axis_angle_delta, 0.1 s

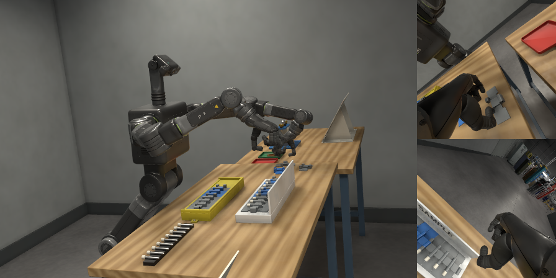R 601 -401 231, 0 0 -100, 99 17 0, 21, tips 17 22 106, 17 73 107, 6 44 74, -10 40 66, -22 39 60. L 501 293 40, 0 0 -100, 99 13 0, 22, tips 17 -22 106, 17 -72 107, 6 -44 74, -10 -40 66, -21 -39 59. Base. Camera 991 -1916 580, -36 91 -18, 93 35 -11

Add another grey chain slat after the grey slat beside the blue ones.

right position: 0.0 0.0 0.0; gripper: 2.2; thumb: 0.0 0.0 0.0; index: 0.0 0.0 0.0; middle: 0.0 0.1 0.0; ring: 0.0 0.0 0.1; little: 0.0 0.0 0.0
left position: 0.0 0.0 -1.0; gripper: 2.2; thumb: 0.0 0.0 0.0; index: 0.0 0.1 0.0; middle: 0.0 0.0 0.0; ring: 0.0 0.0 -0.1; little: 0.1 0.0 0.0
base: 0.0 0.0 0.0
